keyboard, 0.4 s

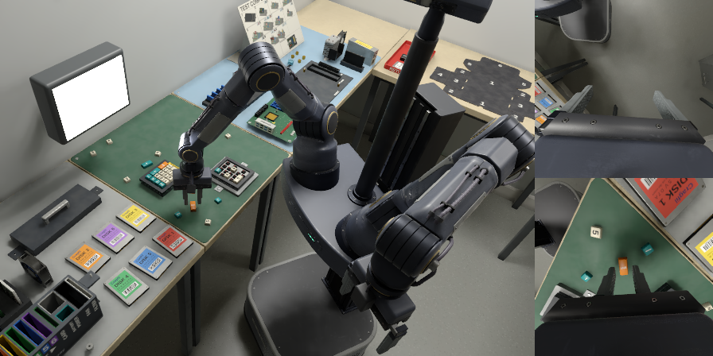R -119 1017 874, 0 100 0, -98 0 -19, 30. L 256 696 352, 0 100 0, 42 0 -91, 110. Base. Camera 1054, 8 71 70, 99 -11 0

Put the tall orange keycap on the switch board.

R> f19 w1
